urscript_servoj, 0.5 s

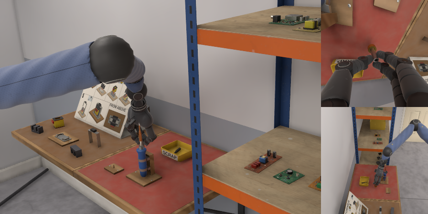R joints 111 44 -121 113 -48 5 50, 771 -147 91, 19 33 -92, -35 90 25, 2, tips 0 -15 176, 15 14 179, -15 5 176. Torso joints 581. Base. Camera 91 -1566 800, 45 83 -34, 86 -50 -7
servoj([1.9418, 0.7650, -2.1036, 1.9668, -0.8323, 0.0817, 0.8710])
rq_move(252)
set_thumb([0.000, -0.015, 0.176])
set_index([0.015, 0.014, 0.179])
set_middle([-0.015, 0.005, 0.176])
set_torso([0.581])
set_base([0.000, 0.000, 0.0000])

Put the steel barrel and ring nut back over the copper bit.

servoj([1.9691, 0.7667, -2.0978, 1.9699, -0.8500, 0.1068, 0.8818])
rq_move(255)
set_thumb([0.000, -0.008, 0.174])
set_index([0.015, 0.004, 0.175])
